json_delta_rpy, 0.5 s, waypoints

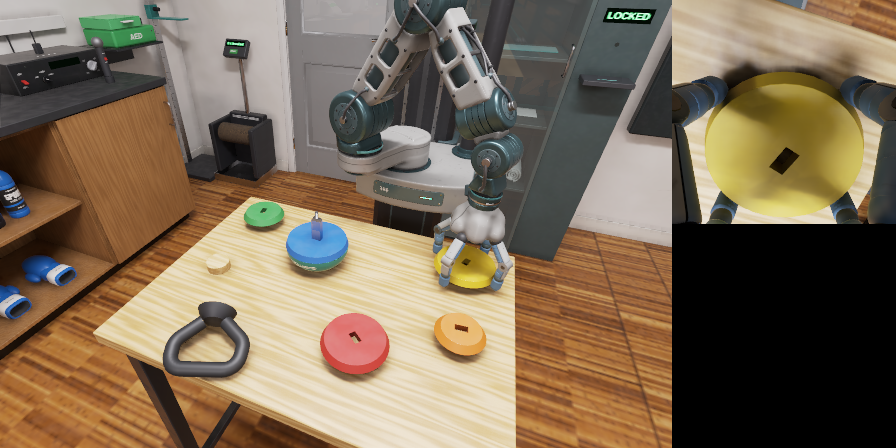R 320 218 28, 0 -1 -100, 47 88 0, 129, tips 0 -74 157, 74 0 157, 0 74 157, -74 0 158. Base. Camera 982 180 558, -76 -31 -58, -38 92 0

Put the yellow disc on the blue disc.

{"arm": {"position": {"x": 4.2, "y": -19.4, "z": 27.1}, "rotation": {"roll": 0.3, "pitch": 0.2, "yaw": -5.8}, "grip": 0.70, "thumb": {"thumb_x": 0.0, "thumb_y": 32.7, "thumb_z": -2.0}, "index": {"index_x": -47.6, "index_y": 0.0, "index_z": -5.1}, "middle": {"middle_x": 0.0, "middle_y": -48.3, "middle_z": -4.9}, "ring": {"ring_x": 47.6, "ring_y": 0.0, "ring_z": -5.1}}, "base": {"forward": 0.2, "left": 0.0, "turn_left": 0.0}}
